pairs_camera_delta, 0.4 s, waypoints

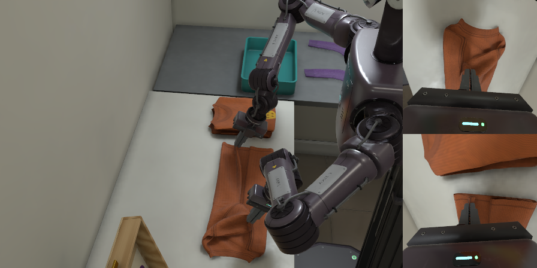R 132 32 1780, -37 66 66, 92 35 16, 2. L 151 252 1500, -41 64 65, -90 -39 -18, 2. Base. Camera 1245, -1 -75 -66

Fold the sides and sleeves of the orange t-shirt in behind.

R: position x=+8 y=+9 z=+6 rotation rx=+1.8 ry=-6.1 rz=+9.7 grip=-2 | L: position x=+12 y=+16 z=+11 rotation rx=+0.8 ry=-3.3 rz=+3.7 grip=-2 | base forward=+0 left=+0 turn_left=+0.0
